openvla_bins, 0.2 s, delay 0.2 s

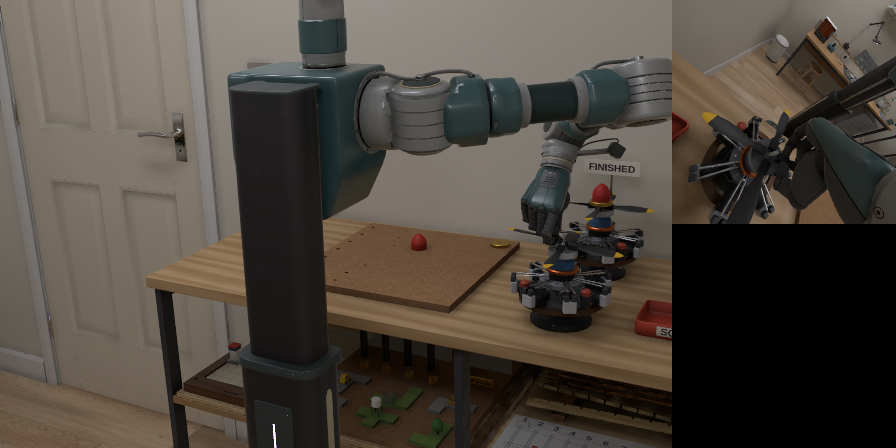R 405 35 1613, 3 92 38, -50 35 -79, 2, tips 17 34 106, 18 57 109, 7 45 63, -10 43 56, -22 42 50. Base. Camera 695, -5 -95 -30

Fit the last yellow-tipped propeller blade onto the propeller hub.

128 130 128 128 128 128 1 128 128 128 128 128 128 128 128 128 128 128 128 128 128 128 128 128 128
